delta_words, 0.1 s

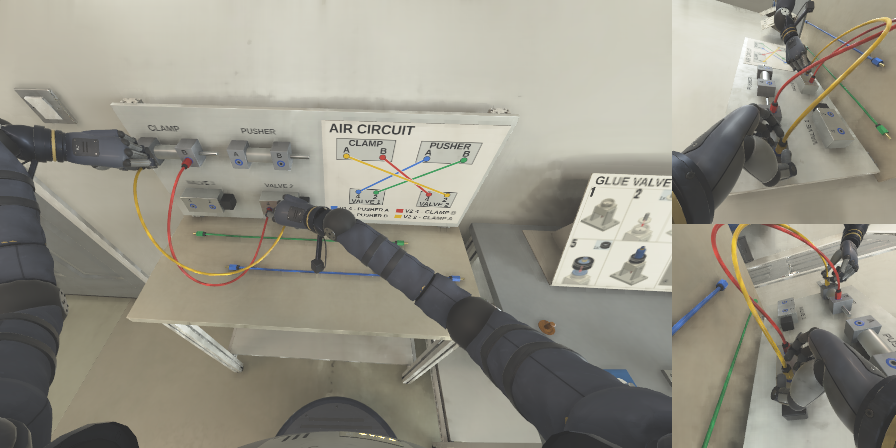R -137 550 479, -22 72 65, -94 -34 5, 12, tips 18 27 107, 18 65 107, 6 44 68, -10 42 59, -21 39 53. L -448 389 498, 14 76 64, -99 14 5, 12, tips 18 -28 106, 18 -65 108, 7 -44 67, -10 -41 60, -22 -41 54. Base. Camera 652, 0 77 64, 100 0 0

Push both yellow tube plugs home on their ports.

R near 13 tipaway 0 close 1t500501500i500500500m500500505r500499504l500500502 L left 1 near 13 tipaway 0 close 1t500499500i500500500m499500505r500500502l501501503 B500500500
